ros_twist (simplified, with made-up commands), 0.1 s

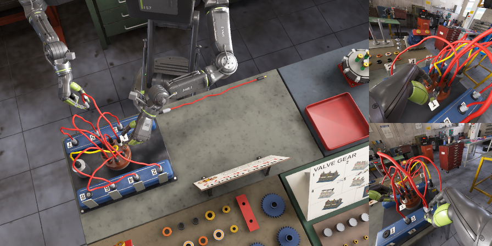R 557 -222 199, 21 67 -71, 96 -29 0, 4, tips 15 33 124, 15 60 127, 7 45 63, -11 43 56, -22 42 51. L 662 -47 162, 17 -69 -70, -97 -25 1, 11, tips 16 -29 124, 15 -65 125, 7 -43 73, -10 -40 65, -22 -40 58. Base. Camera 1118 252 1458, -39 -6 -92, -14 99 0

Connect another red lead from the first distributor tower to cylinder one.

right_twist: {linear: {x: -0.132, y: 0.178, z: 0.034}, angular: {x: 0.00, y: 0.01, z: -0.23}}
right_gripper: {position: 0.000}
right_thumb: {thumb_x: 0.000, thumb_y: 0.000, thumb_z: 0.000}
right_index: {index_x: 0.000, index_y: 0.000, index_z: 0.000}
right_middle: {middle_x: 0.000, middle_y: 0.000, middle_z: 0.000}
right_ring: {ring_x: 0.000, ring_y: 0.000, ring_z: 0.000}
right_little: {little_x: 0.000, little_y: 0.000, little_z: 0.000}
left_twist: {linear: {x: -0.060, y: 0.206, z: 0.055}, angular: {x: 0.00, y: 0.00, z: 0.00}}
left_gripper: {position: 0.010}
left_thumb: {thumb_x: 0.000, thumb_y: 0.000, thumb_z: 0.000}
left_index: {index_x: 0.000, index_y: 0.000, index_z: 0.000}
left_middle: {middle_x: 0.000, middle_y: 0.000, middle_z: 0.000}
left_ring: {ring_x: 0.001, ring_y: -0.001, ring_z: 0.009}
left_little: {little_x: 0.000, little_y: 0.000, little_z: 0.000}
cmd_vel: {linear: {x: 0.000, y: 0.000}, angular: {z: 0.00}}
